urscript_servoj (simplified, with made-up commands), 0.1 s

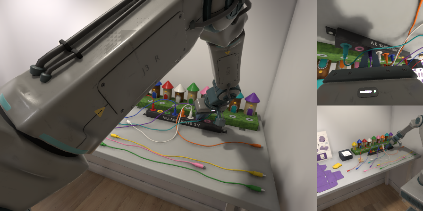R joints 41 49 17 86 42 29 -91, 699 -229 902, 58 26 -77, -41 91 -1, 11. Torso joints 510. Base. Camera -2 -196 1228, 90 19 -38, 22 -98 3
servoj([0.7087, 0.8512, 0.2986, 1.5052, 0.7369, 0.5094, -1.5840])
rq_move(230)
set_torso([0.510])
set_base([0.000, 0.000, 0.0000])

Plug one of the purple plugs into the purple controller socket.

servoj([0.7078, 0.8492, 0.2973, 1.5043, 0.7361, 0.5120, -1.5813])
rq_move(205)
set_base([0.000, 0.000, -0.0001])
